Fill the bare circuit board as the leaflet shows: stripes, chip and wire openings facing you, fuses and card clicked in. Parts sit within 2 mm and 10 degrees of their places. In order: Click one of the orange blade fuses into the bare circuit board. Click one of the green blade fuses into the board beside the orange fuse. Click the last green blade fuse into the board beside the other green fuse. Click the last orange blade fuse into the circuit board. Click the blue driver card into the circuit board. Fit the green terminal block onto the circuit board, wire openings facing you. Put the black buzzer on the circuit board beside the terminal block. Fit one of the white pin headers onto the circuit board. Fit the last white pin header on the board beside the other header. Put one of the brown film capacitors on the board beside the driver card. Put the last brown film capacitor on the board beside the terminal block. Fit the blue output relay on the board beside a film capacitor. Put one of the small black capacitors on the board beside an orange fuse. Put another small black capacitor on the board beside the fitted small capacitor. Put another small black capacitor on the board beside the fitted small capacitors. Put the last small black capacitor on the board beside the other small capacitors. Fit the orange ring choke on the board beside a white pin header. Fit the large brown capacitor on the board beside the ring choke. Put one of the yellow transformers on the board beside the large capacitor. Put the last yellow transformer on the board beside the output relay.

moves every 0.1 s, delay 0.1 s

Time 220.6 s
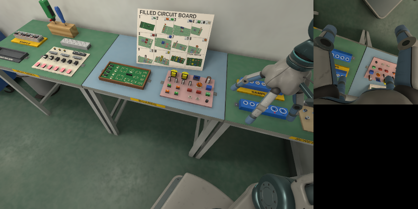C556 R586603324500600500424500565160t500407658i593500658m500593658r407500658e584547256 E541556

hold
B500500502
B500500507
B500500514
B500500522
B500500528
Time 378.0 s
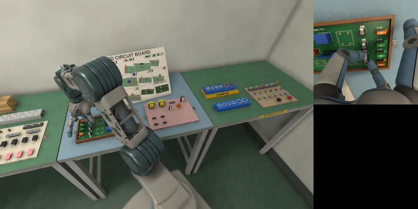C545 R410656374500600500419500559012t500485658i608500650m500515658r386500647e461559333 E463545

hold
hold
hold
R501501501499499500500
R501502500
R500503500500499499500
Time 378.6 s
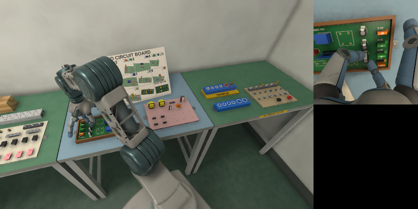C545 R410657374500600500418500558012t500485658i608500650m500515658r386500647e461559333 E463545

R500503500
R500503500
R500503500
R500502500
hold
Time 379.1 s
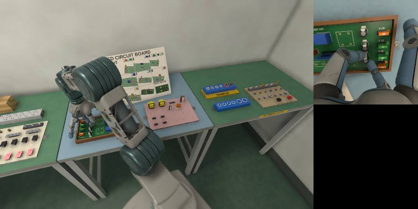C545 R410658374501600500418501557012t500485658i608500650m500515658r386500647e460560334 E463545

hold
Rt500504498m500495498
R500500500t500501499m500498499
Rt500499500m500501500
Rt500497500m500503500
Rt500496500m500503500
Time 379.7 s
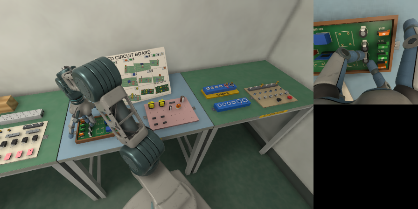C545 R410658374501600500418501557014t500484658i608500650m500517658r386500647e460560334 E463545

hold
Ri507500496r496500497
Ri510500494r493500494
R500499500i511500493r494500495
R500494500i510500492r494500495
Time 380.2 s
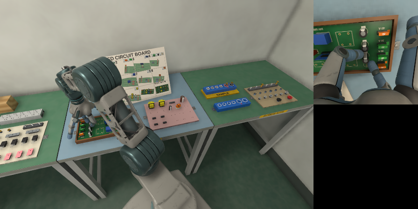C545 R410658374501600500418501557020t500480658i615500646m500519658r382500643e460560334 E463545

R502488500i507500494m500500499r496500496
R509484502
R519483506r498500498
R533486510500499500500
R544490512i501500499
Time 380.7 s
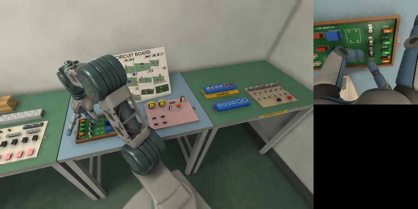C545 R416651376500600500418500557020t500480657i623500639m500519657r377500639e464558333 E463545

R551494514499499500500
R553497515499499500500
R554499516500499500500
R554500516
R554500515500499499500
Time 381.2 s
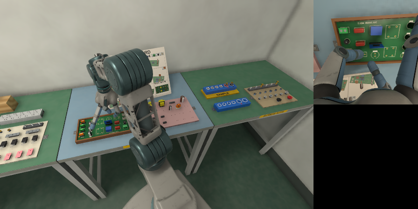C545 R443649383500600500417500555020t500480658i624500638m500519657r376500639e481553332 E463545

R554500515
R554500515500499500500
R554500516500499500500
R554500516
R554500515500499499500
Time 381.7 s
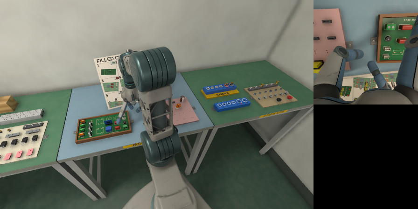C545 R472649392500600500416500554020t500480658i624500638m500519657r376500639e496551332 E463545

R554500515
R555500515500499500500
R555500516500499500500
R554501516
R549502514500499499500
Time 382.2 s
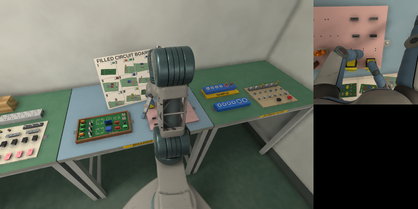C545 R501649400500600500415500552020t500480658i624500638m500519657r376500639e509552336 E463545

R543503512
R533507509
R522510507501500500500
R510511503
R503509500
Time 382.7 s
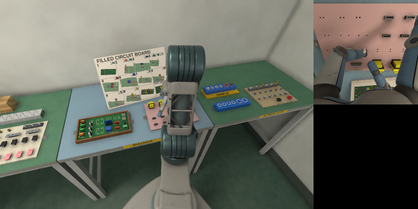C545 R519653405500600500414500551020t500480658i624500638m500519657r376500639e517553341 E463545

hold
hold
hold
hold
R500505501
R500510501
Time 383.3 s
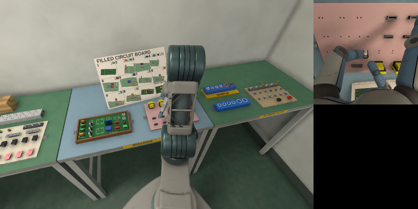C545 R519655405500600500414500551020t500480658i624500638m500519657r376500639e518553342 E463545

R500512500
R500510499
R500506500
R500503500
hold
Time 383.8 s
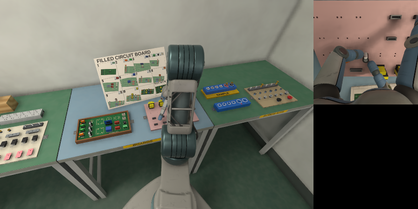C545 R519659405500600500414500551020t500480658i624500638m500519657r376500639e518554345 E463545

hold
Rt500505500m500496500
hold
Rt500505500m500496500
Rt500501500m500498500
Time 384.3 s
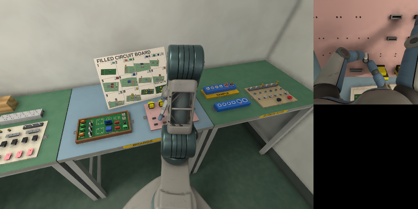C545 R519660405500600500414500551014t500484658i624500638m500517658r376500639e518554345 E463545

Rt500503498i499500500m500496498
Rt500504498i496500503m500494497r504500503
Rt500505498i493500506m500493497r506500505
R500495500i493500505r507500506
R499489500i493500505r507500505
R495481499i493500505r507500505
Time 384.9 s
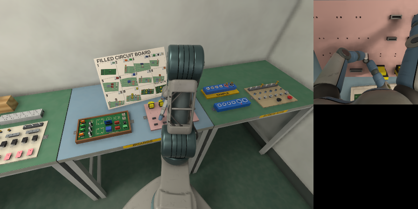C545 R519659405500600500414500551012t500485657i618500643m500516657r381500643e518554344 E463545

R488476497m500493497r506500504
R475476495r507500505
R463479492i496500503
R453486490i495500503
R449492489
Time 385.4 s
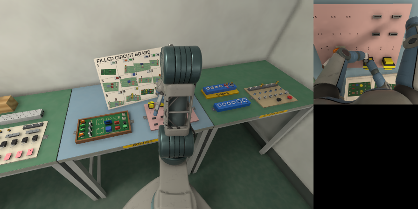C545 R509648403500600501414500551012t500485658i611500648m500516657r391500650e513552337 E463545

R448496490
R448498489
R448500489
R448500489
R448500489
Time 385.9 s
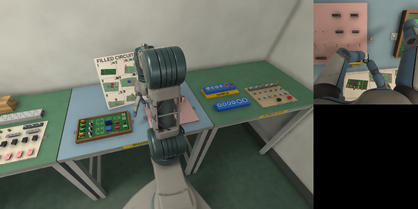C545 R482645397500600501414500551012t500485658i607500651m500516657r393500651e502551334 E463545

R447500489
R447500489
R448500489
R448500489
R448500489
